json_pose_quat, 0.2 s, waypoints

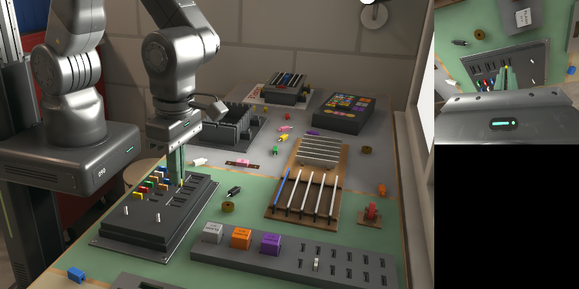R 418 -184 94, 0 0 -100, -13 -99 0, 4. Base. Camera 697 -773 466, -29 85 -43, 95 33 0
{"arm": {"position": [0.418, -0.184, 0.094], "rotation": [0.000, -0.998, 0.067, 0.000], "gripper": 0.004}, "base": [0.000, 0.000, 0.000]}

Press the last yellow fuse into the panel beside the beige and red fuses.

{"arm": {"position": [0.377, -0.174, 0.083], "rotation": [0.001, -1.000, 0.006, 0.000], "gripper": 0.000}}
